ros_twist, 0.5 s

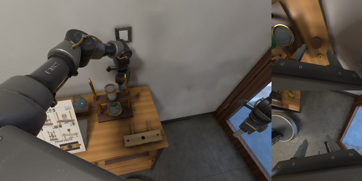R 562 -358 122, 0 0 -100, 84 -54 0, 62. L 645 314 103, 0 0 -100, 100 -4 0, 70. Base. Head 21 49. Camera 123 28 745, 61 23 -76, 36 -93 0

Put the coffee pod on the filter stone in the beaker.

right_twist: {linear: {x: 0.000, y: 0.000, z: 0.000}, angular: {x: 0.00, y: 0.00, z: 0.00}}
right_gripper: {position: 0.062}
left_twist: {linear: {x: -0.002, y: -0.001, z: -0.082}, angular: {x: 0.00, y: 0.00, z: 0.00}}
left_gripper: {position: 0.070}
cmd_vel: {linear: {x: 0.000, y: 0.000}, angular: {z: 0.000}}
head: {pan: 0.00, tilt: 0.00}
